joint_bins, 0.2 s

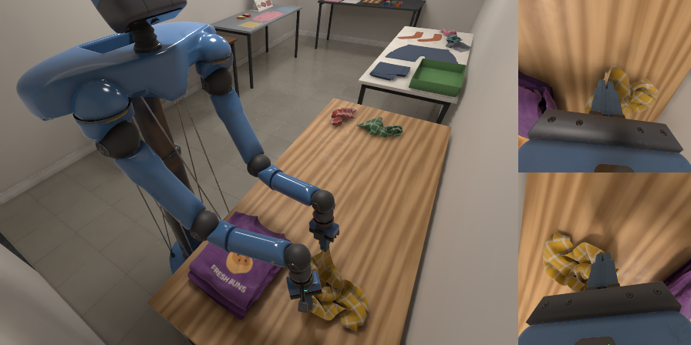R joints -8 34 69 -5 -88 -122, 684 -151 909, 26 -5 -96, -75 -63 -17, 2. L joints -14 31 73 1 -92 -83, 646 70 906, 20 -7 -98, 97 -11 21, 3. Torso joints 707. Base. Camera 764 -493 1798, -43 59 -68, 83 56 -4

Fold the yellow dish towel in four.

129 126 141 130 119 148 0 133 130 133 127 123 124 0 128 128 128 128
